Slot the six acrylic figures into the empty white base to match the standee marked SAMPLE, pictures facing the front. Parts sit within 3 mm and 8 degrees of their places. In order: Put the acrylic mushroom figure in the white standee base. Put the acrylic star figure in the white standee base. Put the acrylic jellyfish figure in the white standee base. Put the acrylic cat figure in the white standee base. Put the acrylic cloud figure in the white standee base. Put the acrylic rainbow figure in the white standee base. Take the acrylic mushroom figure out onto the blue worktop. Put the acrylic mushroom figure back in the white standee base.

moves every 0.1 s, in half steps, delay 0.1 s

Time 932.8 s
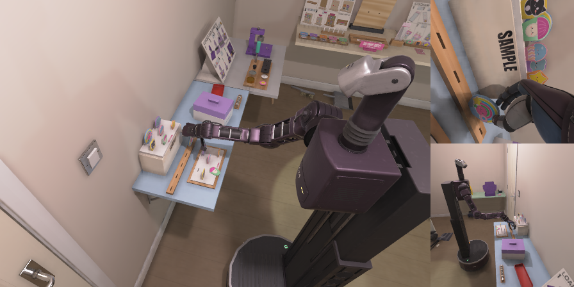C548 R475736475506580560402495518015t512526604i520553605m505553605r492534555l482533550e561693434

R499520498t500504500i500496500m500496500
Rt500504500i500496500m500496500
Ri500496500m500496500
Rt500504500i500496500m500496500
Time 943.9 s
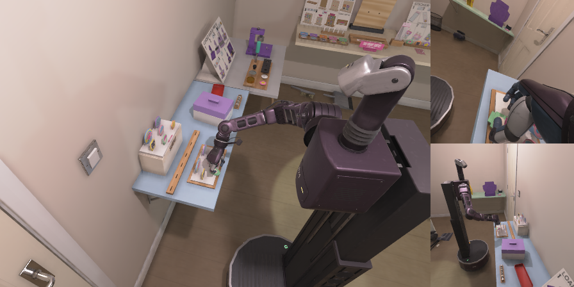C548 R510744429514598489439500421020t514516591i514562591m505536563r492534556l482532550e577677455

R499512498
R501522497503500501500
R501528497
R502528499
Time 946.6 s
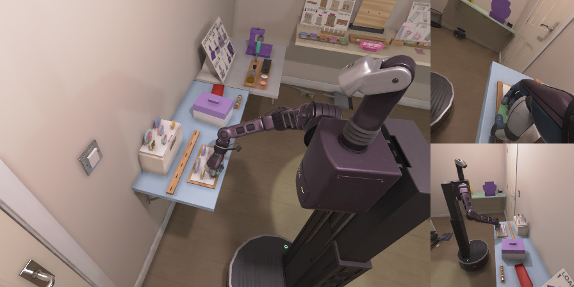C548 R510754429514599490439500421011t514522591i515553592m505536563r492534556l482532550e575682450

Rt501504499i501496498m500500499r500500499l500501500
Rt500505498i501496497m500500498r500500498l500501499
Rt500507497i501494497m500500497r500500497l500500498
Rt500507497i501492497m500500497l500500498
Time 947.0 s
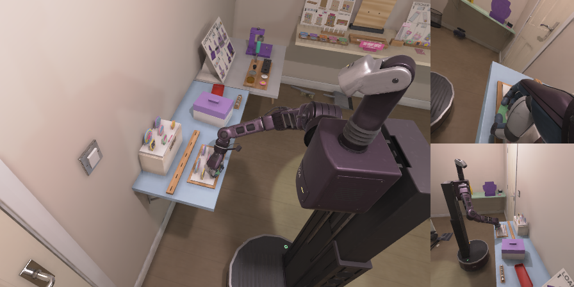C548 R510754429514599490439500421009t515523591i515553592m505536562r492534555l482533549e575682450

Rt500507497i501491496m500500497r500500498l500500498
Rt500508497m500500497r500500498l501501498
Rr500500498
Rt500508496m500500497r500500498l500501498
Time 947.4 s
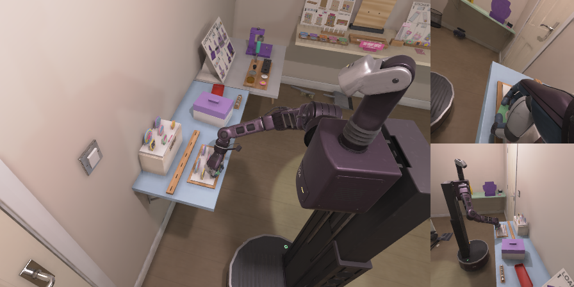C548 R510754429514599490439500421009t514523591i515553592m505536558r492534552l482533547e575682450

Rr500500498
hold
Rm500501498r500501498l500500498
hold
hold
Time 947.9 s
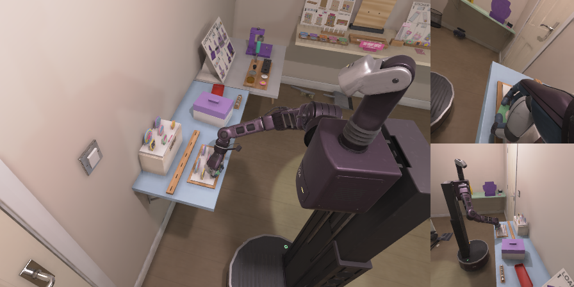C548 R510754429514599490439500421010t514523591i515553592m505537554r492534549l482534544e575682450

R499500498499502498500
R499498498i502491496r499501499l500501500
R499496498
R501494497
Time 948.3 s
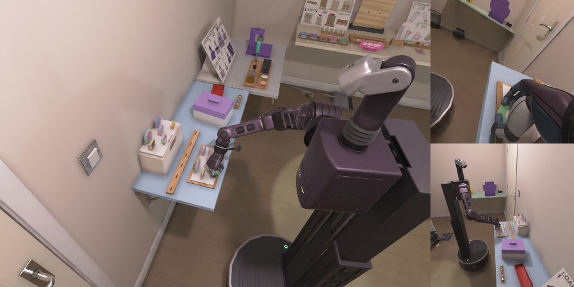C548 R510754429514598489438500421010t514523591i515553592m505537553r492535548l482535543e575682450

R502494499
R502494499
R499494498
R499494498
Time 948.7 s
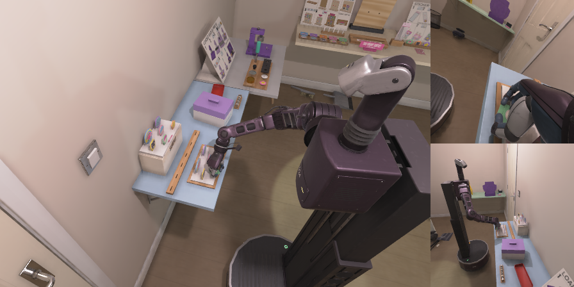C548 R510753429514598489438500421010t514523591i516553592m505537553r491536547l482535543e575682451

R499492498
R502492499
R502490499
R499490498
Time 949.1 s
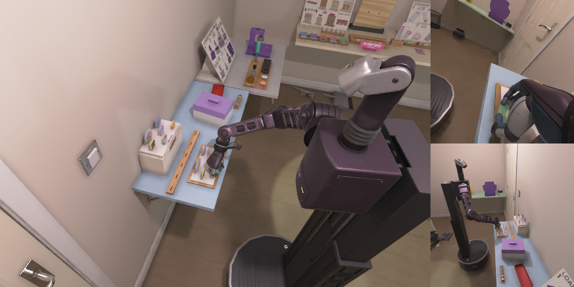C548 R510751429514598489438500421010t514523591i516553592m505538553r491536547l482535543e576681451

R499488498
R499488498
hold
hold
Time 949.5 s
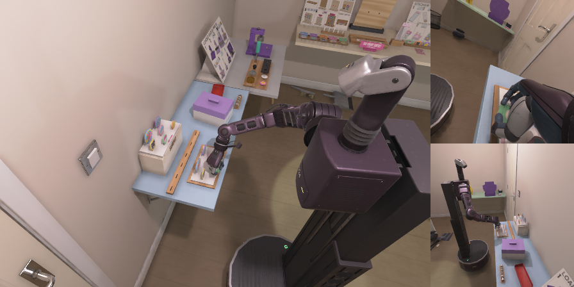C548 R510749429514598489438500421010t514523591i516553592m505537553r491536547l482535543e576680452

hold
R501494497
R501490497
R502486499
R504484500
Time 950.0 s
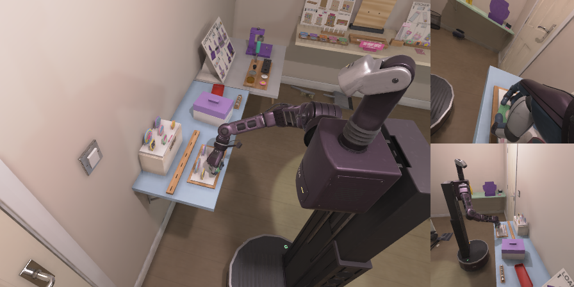C548 R510748429514598489438500421010t514523591i516553592m505538553r491536547l482535543e576679453

R503480498498508501500
R502478499500516500500
R501476502500526500500
R503476501500534500500
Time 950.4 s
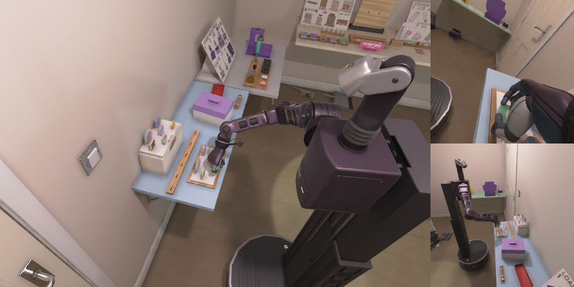C548 R510745429513598488434500425010t514523591i516553592m505538553r491536547l482535543e579677455

R505474504500540500500
R504472507500540500500t500509496i501490495r500501499
R505474511500540500500t500510495i501488494
R505478516500540500500t500512494i502487493
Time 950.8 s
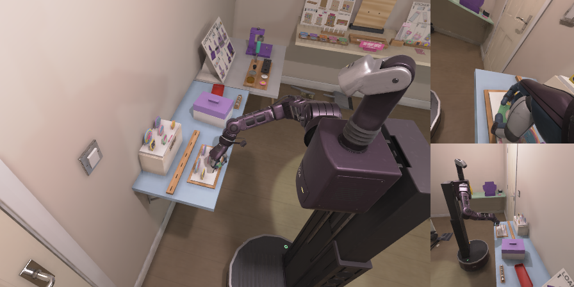C548 R511740430511598486419500441010t514523591i515553592m505538553r491536547l482535543e585672458

R507480519501540502500t501514493i503485492
R508482521500540500500t501516492i503484490
R506484522500540500500t501514493i502485491
R507486524500540500500t501509496i500490495m500501499l500500499
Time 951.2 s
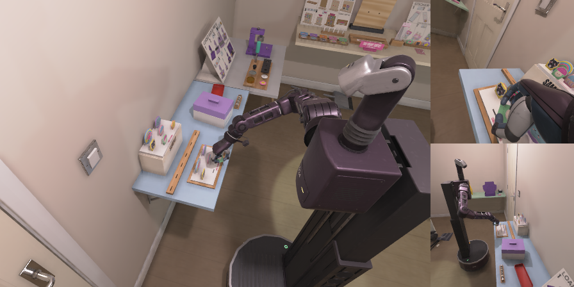C548 R512735435505598483405500470009t514523591i517553592m505538553r491536547l482535543e591666461

R508488525500538500500t501508496i497492495
R507490526500540500500
R505494527500540500500t502510495i500490494
R506496529500540500500t502512494i502488493
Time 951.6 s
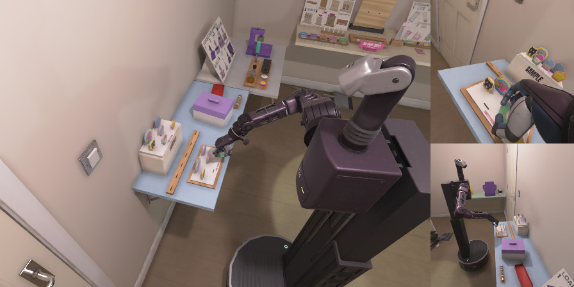C548 R514733440500598482400500497010t514523592i515553592m505538552r491536547l481535542e598666460

R508496528502540499500t501510495i502489495
R507498531502540499500t501512494i503488494
R507498531502538499500t501513493i503487493
R505500532500538500500t501515492i502485491
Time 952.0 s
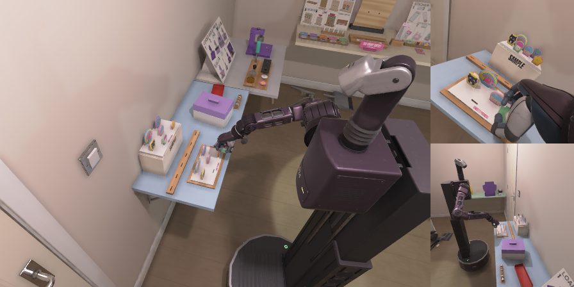C548 R515732447496598483403500525010t515523592i516552592m505538552r491536547l481535542e605673453

R505502532500540500500t501517491i500484490l500500501
R505504532502540499500t502517491
R505504532502540499500
R505504532502540499500i501483489
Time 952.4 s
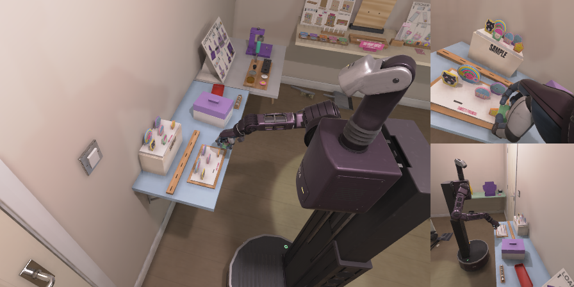C548 R516732454491598484414500551010t513523591i517552592m505538552r491536547l481535543e607680446

R506506534500540500500
R506508534502538499500
R508510533502538499500t502513493i501487493l501500500
R506510534503540501500t502515492i502486492
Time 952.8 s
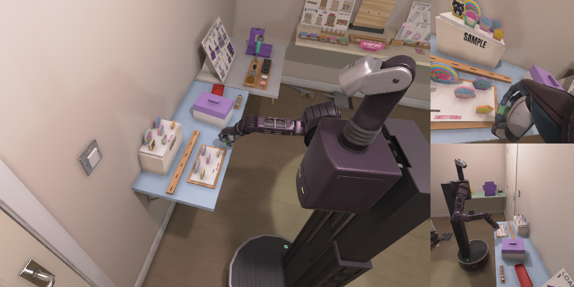C548 R518733461487598487431501573010t514523592i516552592m505538552r491536547l481535543e607687439

R505512532501540502500t502513493i503488493
R507516531500540500500t501515492i503486492
R507516531502540499500t501516491i502485491
R507518531502540499500t501512494i500489494
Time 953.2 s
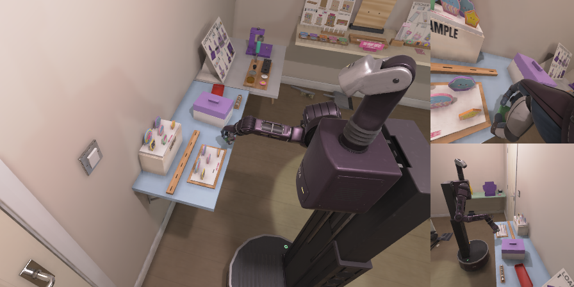C548 R519736467484598491451500587010t515523592i516552592m505538552r491536547l482535543e603693433

R506522529502538499500i499488493
R505524527502538499500t502514493i500486492
R506524525500540500500t502516491i503485491
R505526520500540500500t501518490i503484490
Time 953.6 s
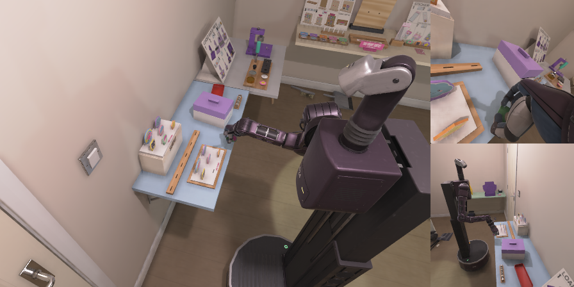C548 R521741475483598496480500598010t515523592i515552592m505538552r491536547l482535543e597698428

R504526518502540499500
R502526515502540499500
R503522512502540499500i501483489
R504522510502540499500e458508488
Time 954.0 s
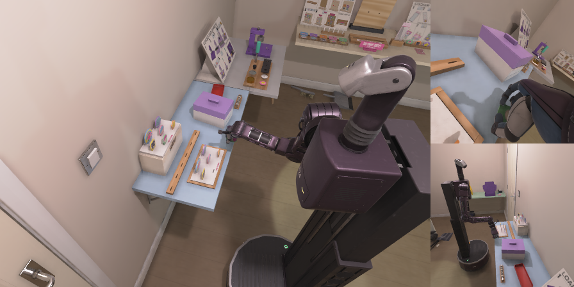C548 R522746479482598501509500600010t514523591i518552592m505538552r491536547l482535543e588701423

R504520510500540500500t502516492i501485491e454508486
R501516509500538500500t502515492i502486492e443510472
R501514506500538500500t501510494i502490495e433510459
R502512503502538499500t500511494e438504468
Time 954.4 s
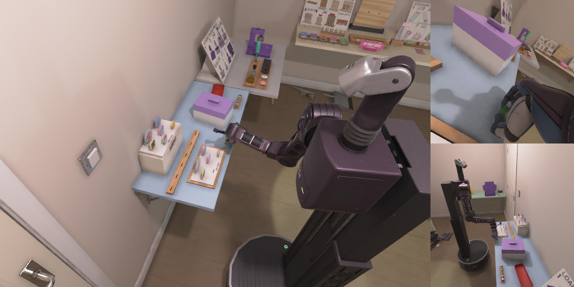C548 R523750482483598506536501593010t515523592i515552592m505538552r491536547l482535543e579703419

R504510502502532499500t500513493i502488493
R504506502502524499500t500514493i503486492
Rt500509495i502490495
R500500500t499508496i501491496
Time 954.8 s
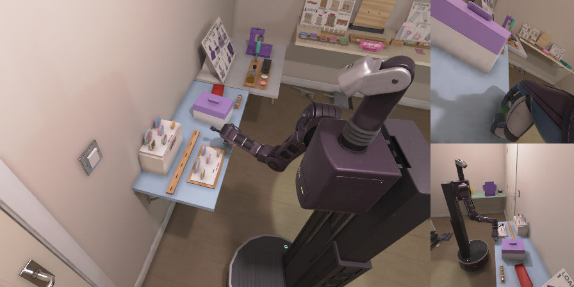C548 R523753483485598510556500583010t515523592i515553592m505538552r491536547l482535543e569704414

R499500498500502500500t500508496i499491495
Ri501491495
hold
R499500498
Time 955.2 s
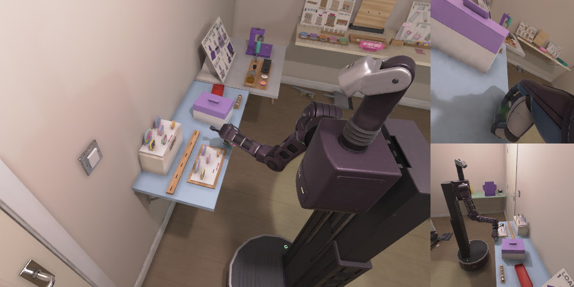C548 R523753483486598510558500582010t515523591i515553593m505538552r491536547l482535543e568703414

R499506498
R497510499
R498510501
R500510500
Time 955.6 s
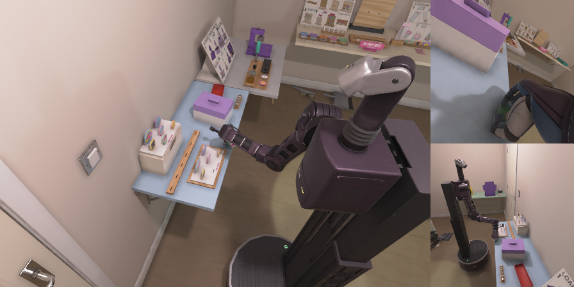C548 R523754483486598510558500582010t515523591i515553593m505538552r491536547l482535543e568703414

R501510497
R501510497
R501508497
R501498497
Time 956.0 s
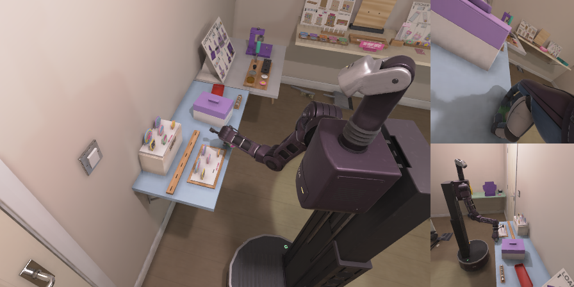C548 R523756483486598510558500582010t515523591i515553592m505538552r491536547l482535543e567703415

Rt500510495i502489494
R500498500
hold
hold
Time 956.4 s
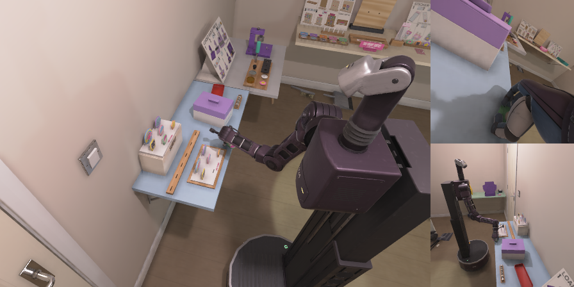C548 R523756483486598510558500582010t515523591i515553592m505538552r491536547l482535543e567703415

hold
R501498497500498500500t500509496i502490495
Rt500504498i501495498
Rt500499500i500501500
Rt500497500i500503500
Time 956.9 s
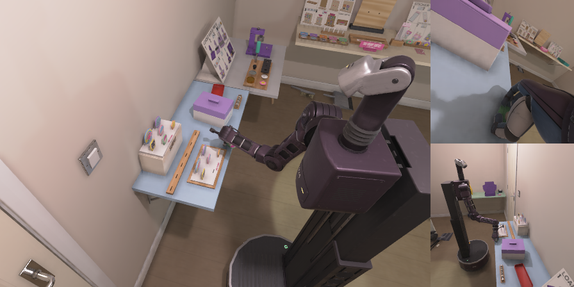C548 R523756483486598510557500582010t515523591i515553592m505538552r491536547l482535543e567703415

Rt499495500i499505500
Rt499494500i499509500m500499503r500500501l500499501
R500496500i499507499m500498506r500498505l501498504
R500490500t500498499m500498506r500499504l500499503
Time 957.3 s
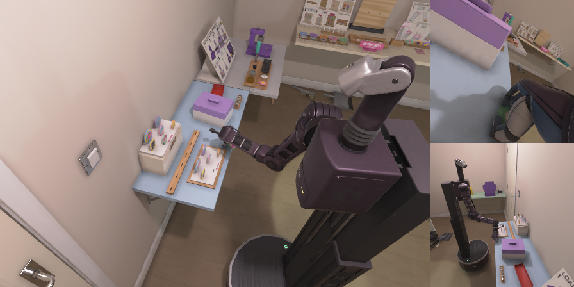C548 R523756483486598510557500582018t514518591i514558592m505538553r491536547l482535543e567703415

R499484498m500499506r500498505l501498503
R501480497m500500504r500499504l500499504
R499470498r500499504
R499460498m500500502r500500502e485502483
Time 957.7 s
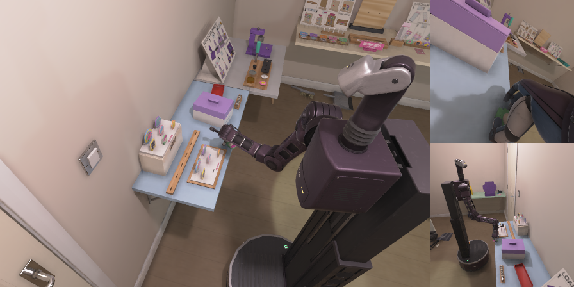C548 R523753483486598510557500582021t514516590i514562591m505536561r492534553l482532548e568703414

R499452498m500500501r500500501e465502463
R501450497e454500455
R501454497e458496465
R499464498e465494474
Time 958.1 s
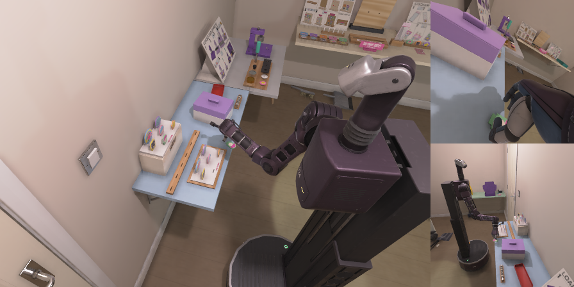C548 R523745483485598510557500582021t514516590i514562591m505536562r492534555l482533550e563704408

R500480500e478496487
hold
R501498497
hold
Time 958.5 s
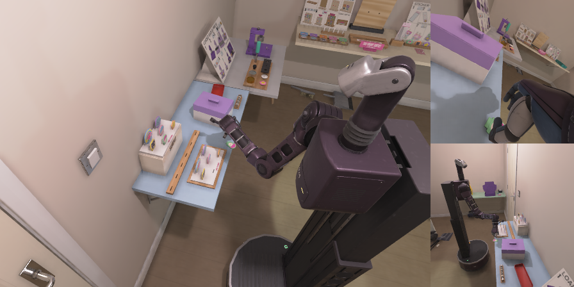C548 R523740483485598510557500582021t514516590i514562591m505536562r492534555l482533550e558703405

hold
Rt500500501i500501502m500500501
Rt500496507i500506508m499501510
Rt501487513i501516513m499513529
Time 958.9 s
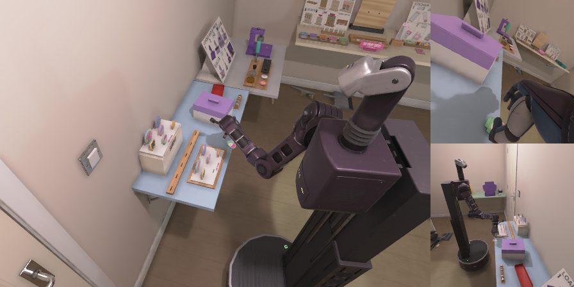C548 R523740483486598510557500582021t514516591i513564593m505536563r492534555l482533550e558703405

Rt500478512i504522510m499532539
Rt500479505m501548530
Rt498487500i504506500m501536513
Ri503503499m501523501
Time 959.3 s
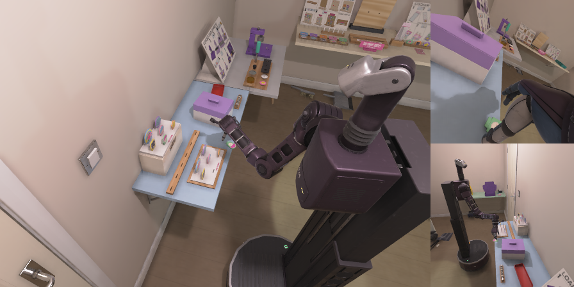C548 R523740483486598510557500582068t514495605i517586605m504566604r492534555l482533550e558703405

Rt499498499
hold
Rt500499500m500502500
Rt500507501i501495501m500495500
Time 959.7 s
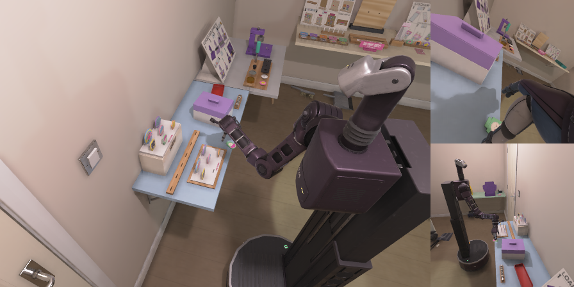C548 R523740483486598510557500582081t513490603i519589604m505589605r492534555l482533550e558703405

R501496497502494496500t500517501i500484501m500488500
R501494497505488490500i500485501m500488500e499500491
R502492496508482483500t500512500i500488500m500488500e495500480
R501490495513476478500t500514500i500488500m500488500e492502472
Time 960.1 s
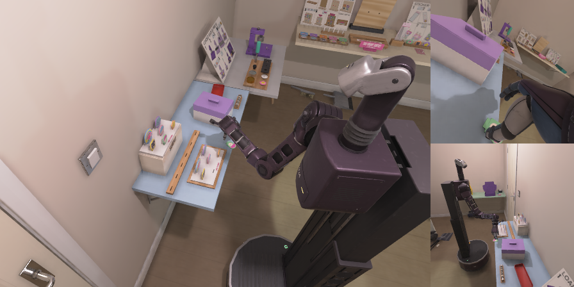C548 R523739483490599511552496585058t513505604i520574605m505577605r492534555l482533550e558703404

R503488493516472476500t500516500i500488500m500488500e506506475
R505488492516470476500t500513500i500488500m500488500e520508483
R506490491515470474500t500509500i500489500m500488500
R506490494515472474500t500502500i500495500m500490500
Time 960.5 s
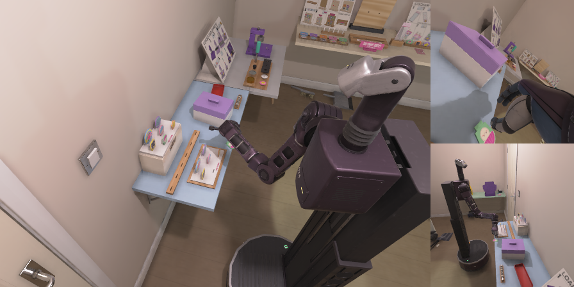C548 R524737482501598519535481592030t513520604i520561605m505564605r492534555l482533550e559704399

R506492494515472474500t500502500i500496500m500495500
R506492491515472474500t500502499i500497499m500499499
R506492491516472476500t501511497i499493498m500496498r500500499l501500499e550508505
R508494490516472476500t500502500i500498500m500498500r500500501l501500500e553508510
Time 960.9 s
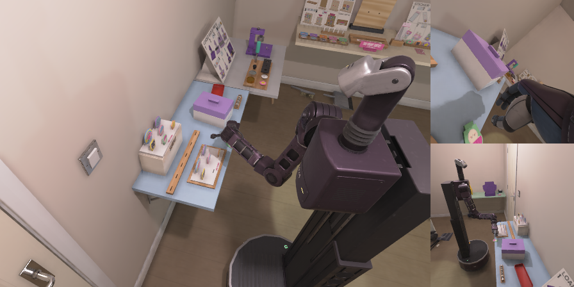C548 R526735481515593532509466594016t513525604i520553605m505555605r492534555l482533550e566706398

R509494492515472474500t501507498i500497499m500495499r500500499l500501499
R507494493517472473500t499495502i501503501m500501501r500500501l500500501
R506496491517472473500
R508496490517472473500e551500514
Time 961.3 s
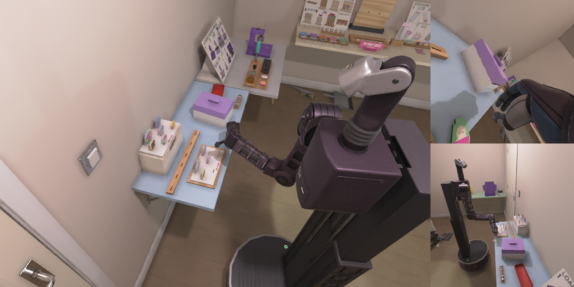C548 R528734481523587545487457590008t513530603i520550604m505551604r492534555l482533549e576707399

R511496491515474474500t500498500e559496527
R512496493515474474500e560494536
R511498491517474473500e557490536
R511500491517474473500e557486543
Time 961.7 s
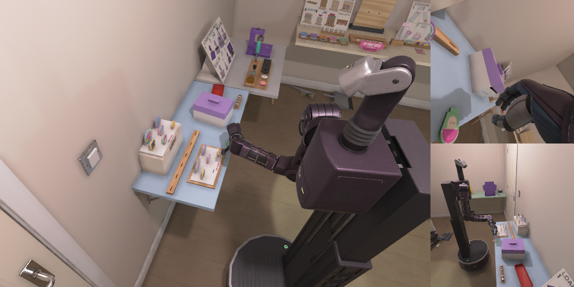C548 R530733480529574560459453578016t512525604i520553605m505554605r492534556l482533550e587707404

R511500491517474473500e551484537
R513500490517474473500e546486526
R513500490517474473500e540490511
R513500490517474473500e536490506
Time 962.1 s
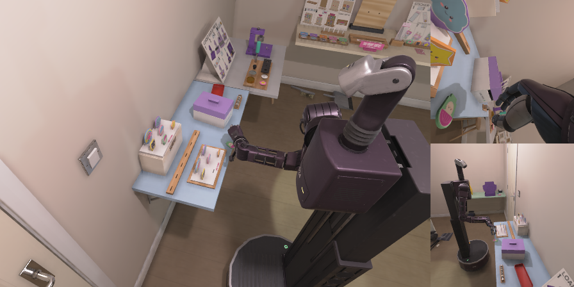C548 R532732478529560574437454563016t512525604i520553605m505554605r492534556l482533550e597704410

R513502490517476473500
R512502493518476472500
R512502493518474472500
R512502493518474472500
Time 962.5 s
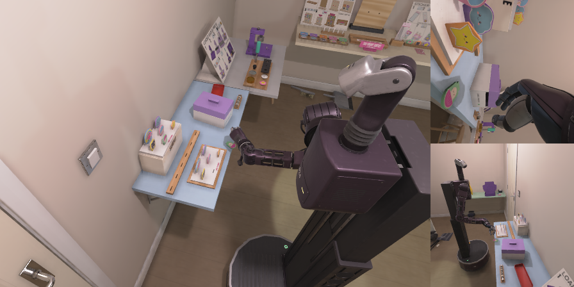C548 R535732477526545585419462545016t512525604i520553605m505554605r492534556l482533550e605701412

R514502492518476472500
R514504492518476472500
R512506493518476472500
R512506493518476472500
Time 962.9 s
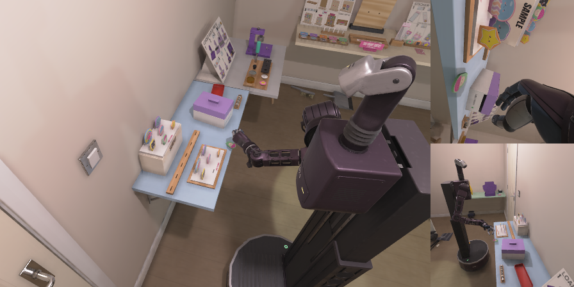C548 R537732476517529594406475525016t512525604i520553605m505554605r492534556l482533550e612697416

R515506493519476474500
R515506493519476474500
R515506493519476474500
R513506494518476472500
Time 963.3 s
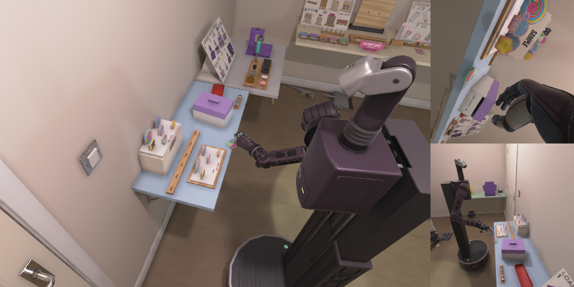C548 R540733475505514599401491506016t512525604i520553605m505554605r492534556l482533550e617693421

R513508494520478471500
R513508494521478473500
R513510494521476473500
R513510494519476474500
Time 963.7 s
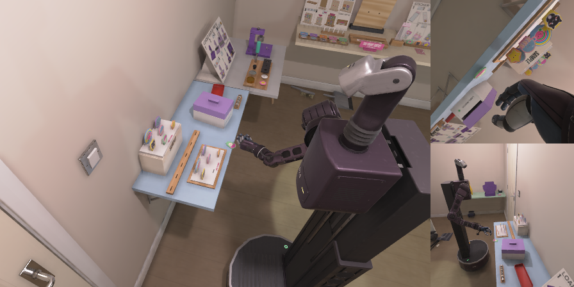C548 R543734474490500599401511490016t512525604i520553605m505554605r492534556l482533550e621688425

R513508494521478473500
R511508495521478473500
R511510495521478473500
R512510497521476473500
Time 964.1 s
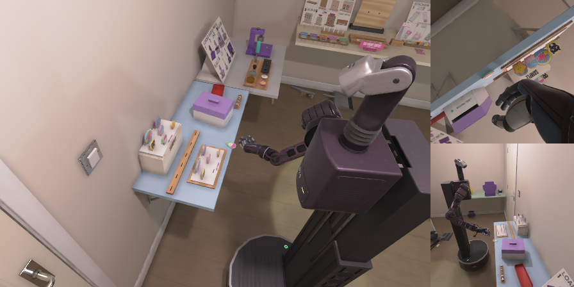C548 R545736473473490596408532477016t512525604i520553605m505554605r492534556l482533550e623683430

R512512497521478473500
R512512497521478473500
R511512498521478473500e493476535
R512514497521476473500
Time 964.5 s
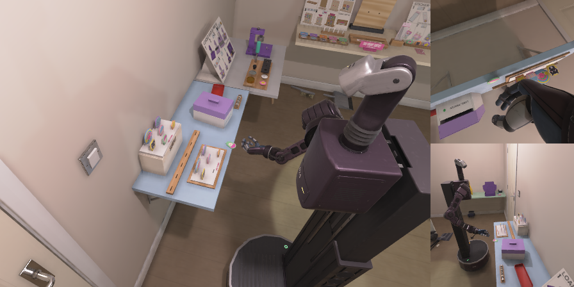C548 R547738473455483588420552470016t512525604i520553605m505554605r492534556l482533550e624679435

R511514498522478475500
R511514498524478474500
R508514498524478474500
R509514499521478473500
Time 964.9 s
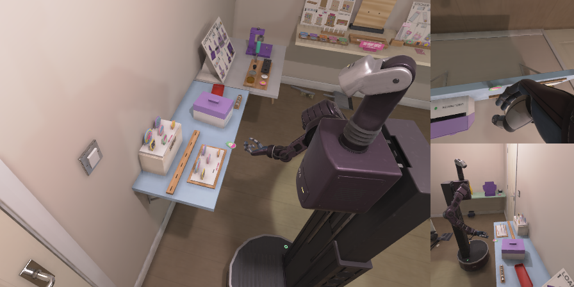C548 R549741472438480576437571468016t512525604i520553605m505554605r492534556l482533550e623675441

R507514500522478475500
R507516500524478474500
R507516500524478474500
R505516501522478475500
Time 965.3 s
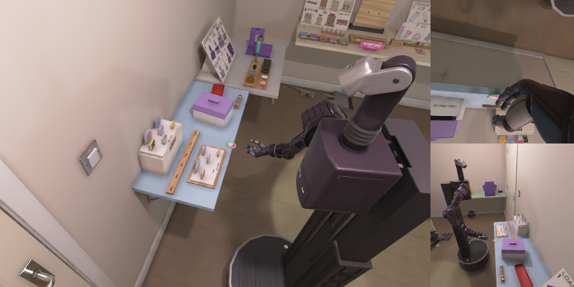C548 R550745472424481562456585472016t512525604i520553605m505554605r492534556l482533550e622672444

R505516501522476475500
R505516501522478475500
R503514501520482479500
R502512499516486483500
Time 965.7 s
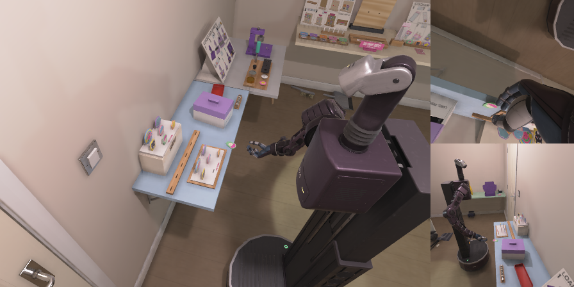C548 R552748472412487547476595481016t512525604i520553605m505554605r492534556l482533550e620670447

R500506500508492490500
hold
R497500499
hold
hold
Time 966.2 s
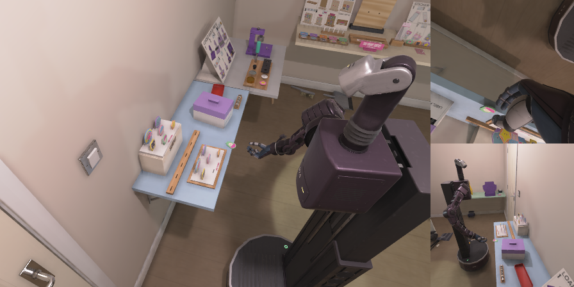C548 R552750472410490541482597485016t512525604i520553605m505554605r492534556l482533550e620669448

hold
hold
R496498498
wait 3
R493508500505496497500
R483516503507494493500
